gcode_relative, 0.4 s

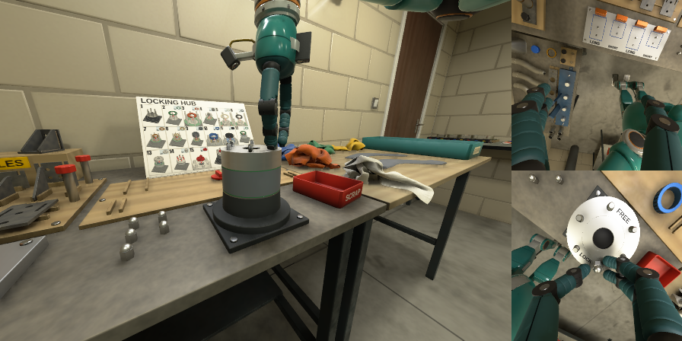R 365 -256 1000, 0 0 -100, 56 -83 0, 18, tips 0 -18 146, 12 17 147, -12 17 147. L 339 403 1263, 0 0 -100, 0 -100 0, 126, tips 0 75 145, 12 -74 147, -12 -74 147. Base. Head -40 15. Camera 175 -60 1019, 74 -62 -26, -64 -77 0

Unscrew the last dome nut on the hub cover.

T1 G91 G1 X1.5 Y1.1 Z-0.9 A0.0 B0.1 C-25.6 S6.6
T1 M100 (thumb) 0.0 5.0 -0.1
T1 M100 (index) 0.0 -6.5 0.0
T1 M100 (middle) 0.0 -4.6 0.1
